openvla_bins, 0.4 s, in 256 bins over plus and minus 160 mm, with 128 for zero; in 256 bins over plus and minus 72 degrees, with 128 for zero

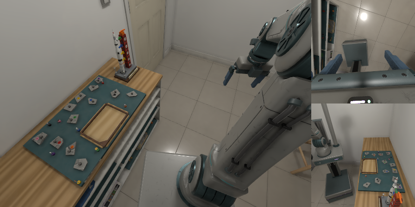R 368 -89 598, 0 58 82, 99 8 -6, 110. Base. Camera 756, 0 -57 -82

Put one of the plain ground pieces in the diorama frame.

127 128 128 128 128 128 255 134 128 130
